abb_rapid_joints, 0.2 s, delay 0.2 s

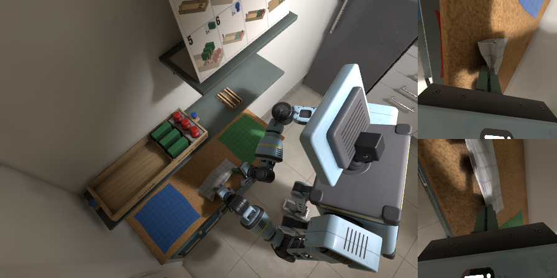R joints 104 3 -110 98 -154 88 35, 510 42 748, 72 -4 -69, 66 -25 71, 3. L joints 37 7 -10 113 14 -75 -95, 558 181 749, 66 -24 -71, 67 -23 70, 3. Torso joints 366. Base. Camera 415 451 1978, 22 -38 -90, -90 -43 -4
T_ROB_R: MoveAbsJ [104.3,2.6,-110.5,98.1,-153.7,87.9,34.9], vmax, fine, tool0;
T_ROB_R: g_MoveTo 2.8;
T_ROB_L: MoveAbsJ [37.4,7.4,-9.5,113.4,14.2,-74.6,-95.1], vmax, fine, tool0;
T_ROB_L: g_MoveTo 3.3;
Set_torso [365.7];
Set_base [0.0,0.0,0.0];

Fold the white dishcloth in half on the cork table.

T_ROB_R: MoveAbsJ [104.2,2.7,-110.6,98.3,-154.3,88.0,35.2], vmax, fine, tool0;
T_ROB_R: g_MoveTo 16.8;
T_ROB_L: MoveAbsJ [37.5,7.4,-9.5,113.4,14.2,-74.6,-95.1], vmax, fine, tool0;
T_ROB_L: g_MoveTo 17.3;
